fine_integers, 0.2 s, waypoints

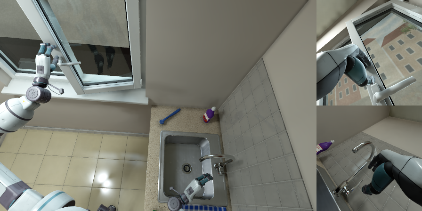R 622 -466 348, 69 -60 -40, 50 -1 87, 70, tips 22 13 154, 30 104 154, 5 103 155. L 719 632 811, 86 43 -26, -24 -11 -97, 42, tips 22 -27 154, 30 -89 155, 6 -89 154. Camera 343 -168 1541, 45 17 -88, 47 -88 7
62192,-46648,34781,16655,11125,3418,6990,2165,1289,15363,3011,10363,15447,535,10274,15467,71912,63195,81095,-16168,10076,-7630,4215,2164,-2657,15369,2967,-8937,15462,590,-8888,15449

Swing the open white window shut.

62199,-46615,34788,16659,11118,3409,7045,2176,1301,15366,3008,10371,15443,539,10282,15462,78625,67696,80941,-16167,10064,-7647,4184,2179,-2664,15371,2964,-8917,15506,584,-8885,15496
